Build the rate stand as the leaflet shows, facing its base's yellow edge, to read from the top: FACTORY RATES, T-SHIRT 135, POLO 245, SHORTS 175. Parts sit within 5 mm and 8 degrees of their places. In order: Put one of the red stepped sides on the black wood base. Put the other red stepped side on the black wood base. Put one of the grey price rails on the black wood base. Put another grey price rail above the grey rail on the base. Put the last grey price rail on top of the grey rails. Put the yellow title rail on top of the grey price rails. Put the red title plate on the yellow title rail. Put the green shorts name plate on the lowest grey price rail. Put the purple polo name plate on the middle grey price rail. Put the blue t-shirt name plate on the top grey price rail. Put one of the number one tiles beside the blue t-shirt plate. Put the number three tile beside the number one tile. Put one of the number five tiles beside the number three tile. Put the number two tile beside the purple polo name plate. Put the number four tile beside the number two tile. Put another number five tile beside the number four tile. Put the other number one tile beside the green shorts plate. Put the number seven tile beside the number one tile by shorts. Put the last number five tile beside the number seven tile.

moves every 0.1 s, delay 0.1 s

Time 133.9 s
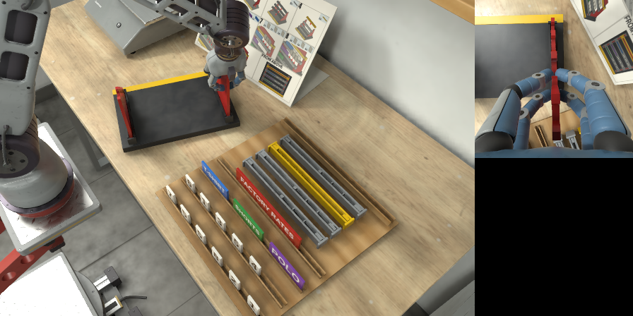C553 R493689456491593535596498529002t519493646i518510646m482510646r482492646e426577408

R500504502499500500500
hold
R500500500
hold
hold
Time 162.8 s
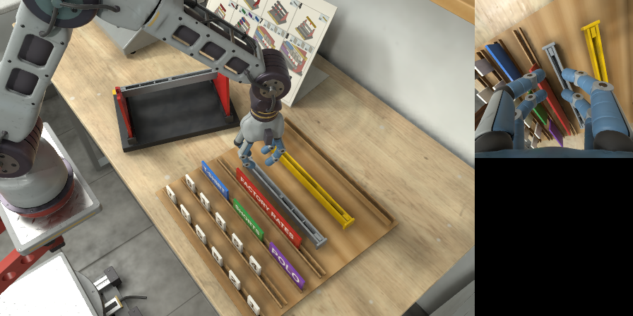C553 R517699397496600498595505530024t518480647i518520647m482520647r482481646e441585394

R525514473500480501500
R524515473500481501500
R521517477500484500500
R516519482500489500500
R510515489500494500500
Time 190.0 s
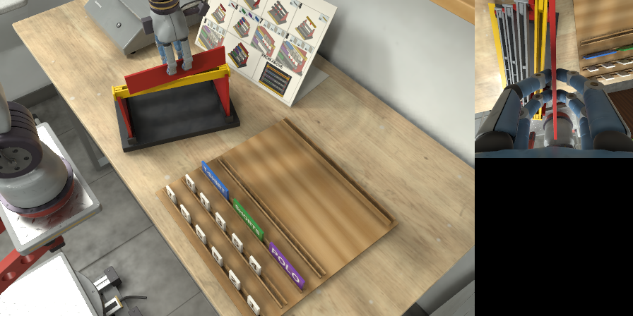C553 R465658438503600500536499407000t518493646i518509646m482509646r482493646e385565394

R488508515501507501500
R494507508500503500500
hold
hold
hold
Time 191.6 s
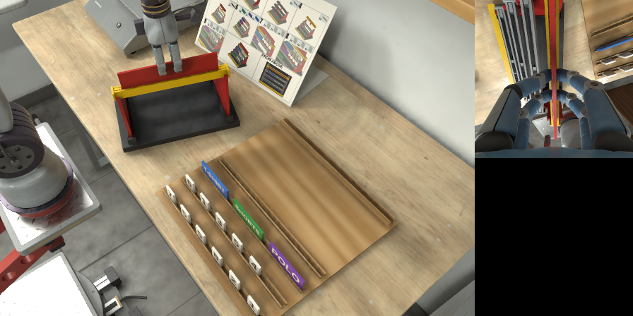C553 R461665443502600500530499404000t518493646i518509646m482509646r482493646e388565396

R502504500500500501500
R501503500
R500502500
hold
hold
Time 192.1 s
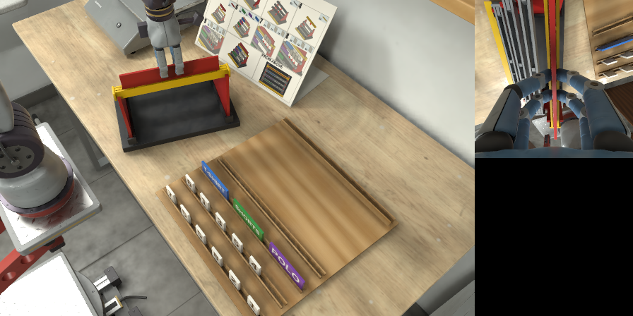C553 R462667443501600499530499404002t518492646i518509647m482510646r482492646e389565397

Rt500513494i500481491m500482491r500519491
Rt500504498i500493497m500494497r500507497
Rt500499500i500501500m500501500r500499500
hold
Rt500499500
Ri500500499m500500499r500499500
Rt500497500i500502500m500502500r500497500
Rt500495500i500505500m500505500r500495500
Rm500505501
Ri500503500m500503500
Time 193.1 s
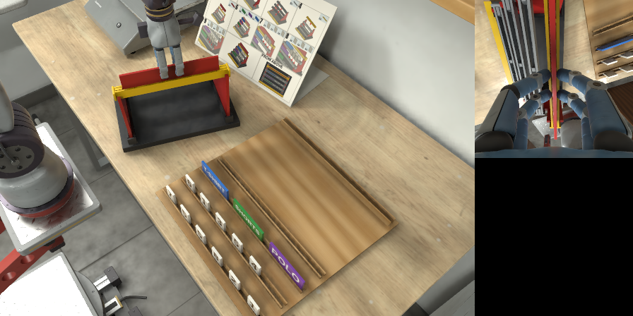C553 R462667443501600499530499404011t518487647i518514647m482514646r482487646e389565397

R500498500i500501500
R500490500
R500481500t500499500r500499500
R502474498500497500500
R505472494500494500500m500500501
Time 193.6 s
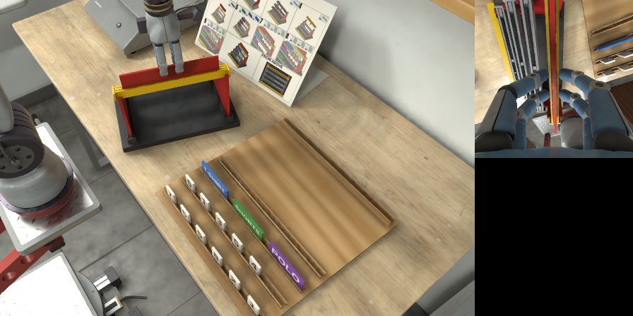C553 R462662443501600499530499405015t518485647i518515647m482515646r482485647e386565395

R510479484500489500500
R514489476500484500500
R517498472500482500500
R518504471499481500500
R518509471499481500500
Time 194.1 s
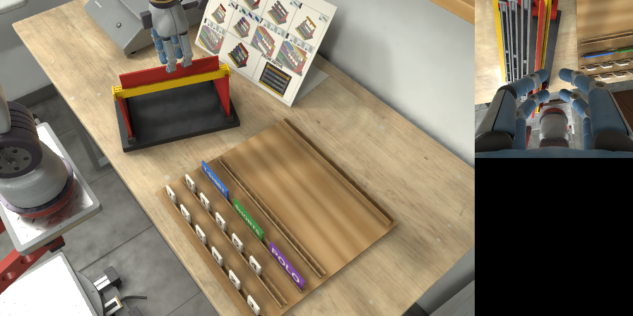C553 R469654432501600500553500415015t518484647i518515647m482515647r482485647e386565394

R518511472500481500500
R517513472500482500500
R517514472499482500500
R517514472499481500500
R517515473500481500500
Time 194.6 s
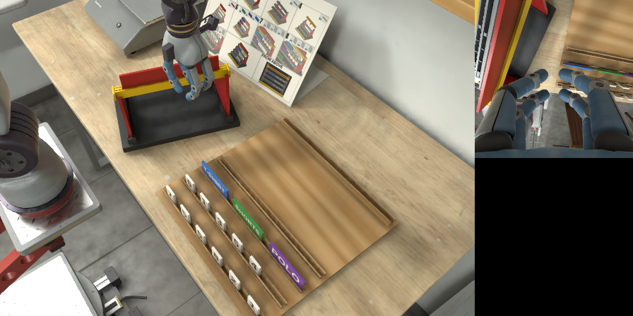C553 R478661416500600500579500439015t518484647i518515647m482515647r482485647e393566394

R516516473500481500500
R516517474499481500500
R516517474499481500500
R516518474500482500500
R516518474500482500500
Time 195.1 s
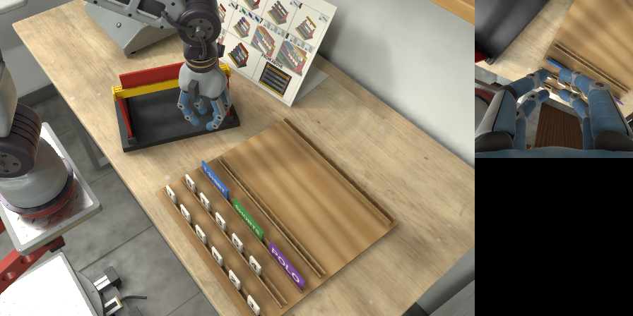C553 R487670402500600500596500470015t518484647i518515647m482515647r482485647e403568393

R516518475500481500500
R516519475500481500500
R515520475500482499500
R515520475499482499500
R515520475499481500500
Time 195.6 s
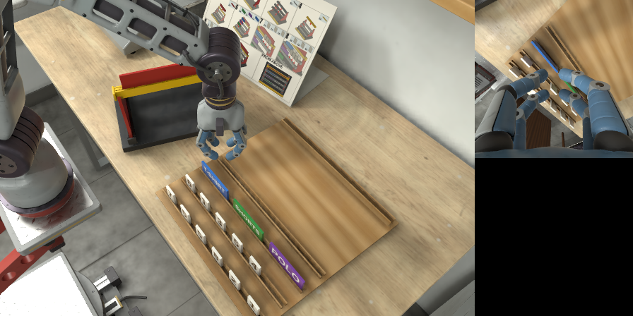C553 R496680388500600500600500504015t518484647i518515647m482515647r482485647e415571389

R515521476500481500500
R515522476500481500500
R514522477500481500500
R514523477500482500500
R513524479500482499500
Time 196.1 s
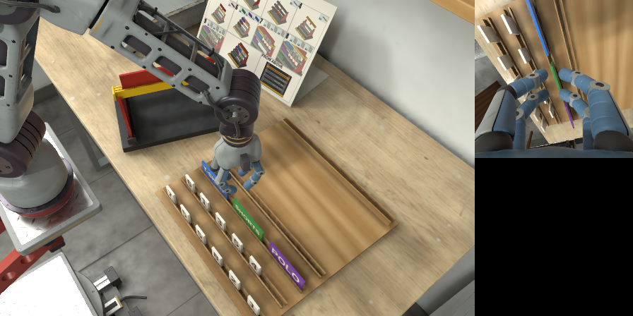C553 R504692375500600500592500539015t518484647i518515647m482515647r482485647e428577384

R512524481500483499500
R509523485499488500500
R507521489499493500500
R503512495
R501504498
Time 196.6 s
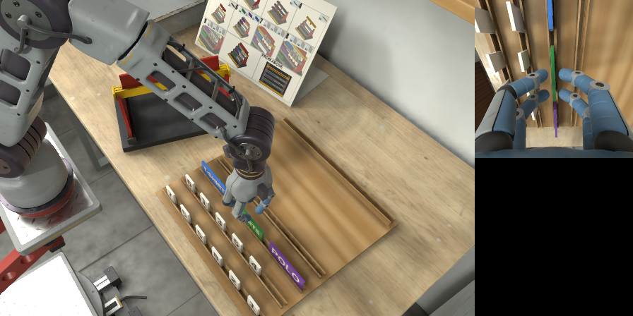C553 R509704367500600500581500559015t518484647i518515647m482515647r482485647e437582380

hold
R500500500500500500500
R499500500
R499507500
R499513501
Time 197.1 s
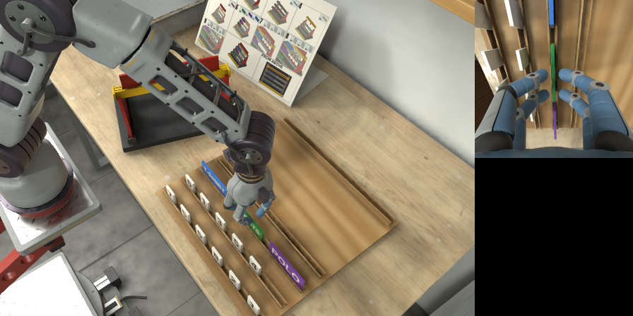C553 R509705367500600500581500559015t518484647i518515647m482515647r482485647e437583380

R499515501501500500500
R500512500
R500508500
R500503500
hold
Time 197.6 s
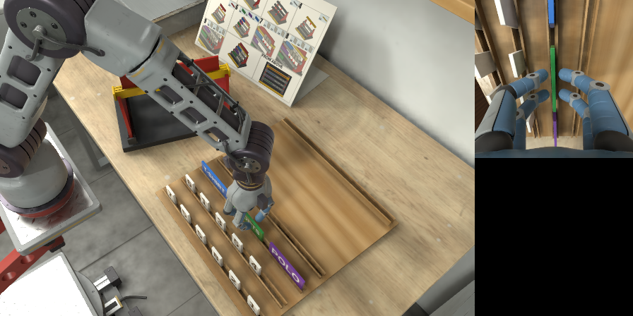C553 R509711367500600501581500559015t518484647i518515647m482515647r482485647e440585379

Rt500502500i500498500m500497500r500502500
Rt500505500i500495500m500494500r500505500
Rt500505500
Rt500505500i500495500m500494500r500505500
Rt500505500i500495500m500494500r500505500
Rt500503500i500495500m500497499r500505500
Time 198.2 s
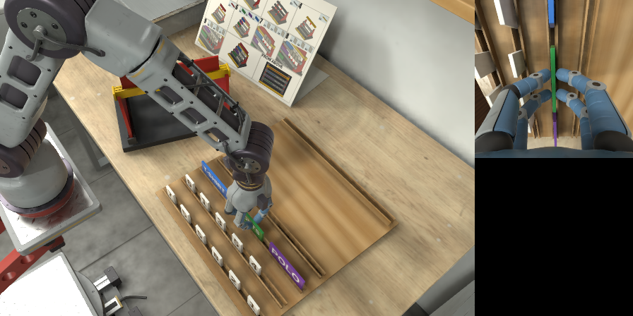C553 R509711367500600501581500559005t518490647i518510647m482510647r482489647e440585379

Rt500503498i500495498m500493497r500505498
Rt500509495i500487493m500485492r500513493
Rt500515492i500479488m500477488r500521488
Rt500516492i500478488m500476487r500523488
Rr500522488
Ri500479489
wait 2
R500488500
R499475501500501500500
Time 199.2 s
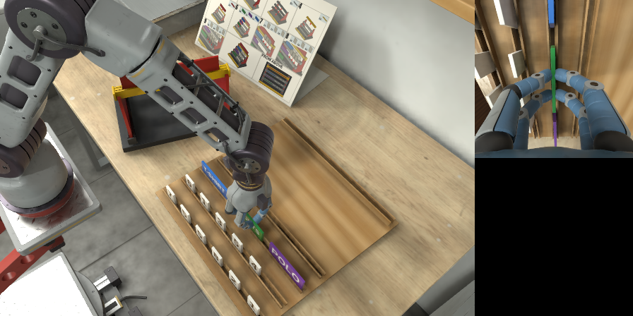C553 R509709367500600501581500559000t518492646i518508646m482508647r482491646e439584379

R497462507499506499500
R496455514499512499500
R492451522500516500500
R490454528500518500500
R488457533499518499500
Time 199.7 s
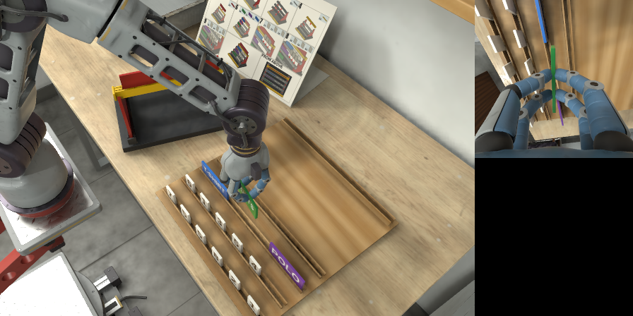C553 R505686376501600500592499539000t518492646i518508646m482508647r482491646e424575385

R487460535500518499500
R486462537500518499500
R486465539500518500500
R485467542500518500500
R485469543500518499500
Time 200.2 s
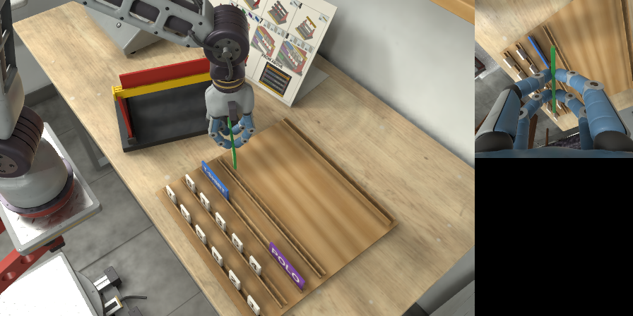C553 R498666396503600498600497507000t518492646i518508646m482508647r482491646e408569392

R484471545500518499500
R483474546501518499500
R483476547501518499500
R483478547501519499500
R483482549501519499500
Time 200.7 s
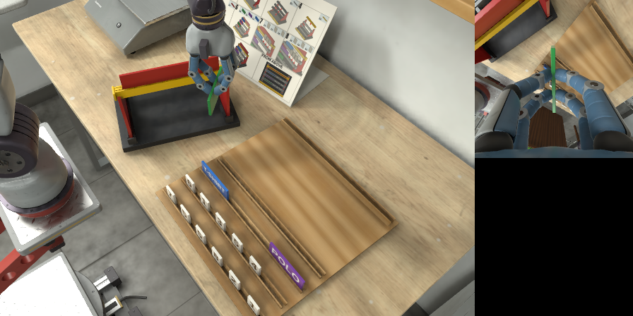C553 R489652421505600497596495473000t518492646i518508646m482508647r482491646e398567396

R481485550500518499500
R481489551500518499500
R481493551501518499500
R482499551501518499500
R482505551501518498500
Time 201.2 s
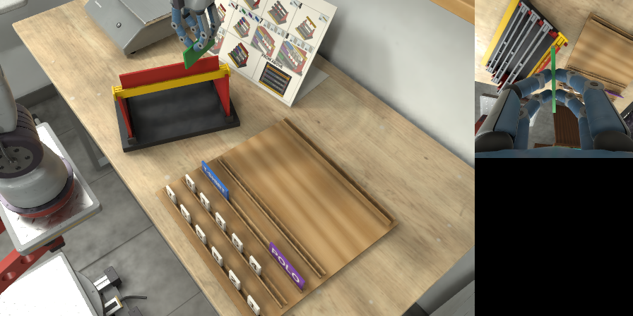C553 R478646449506600495581492442000t518492646i518508646m482508647r482491646e397567402

R482514550501519498500
R483522547502519499500
R485532541502518499500
R487539535501518498500
R489545528501518498500
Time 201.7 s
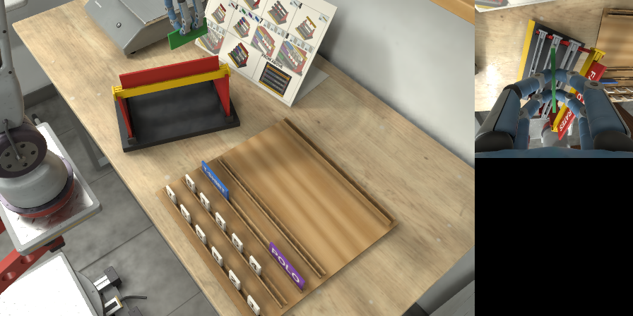C553 R470660473507600494557491418000t518492646i518508646m482508647r482491646e401569413

R492549521501518498500
R495552514502517498500
R497551509502515498500
R498542504501511499500
R499531502501506499500
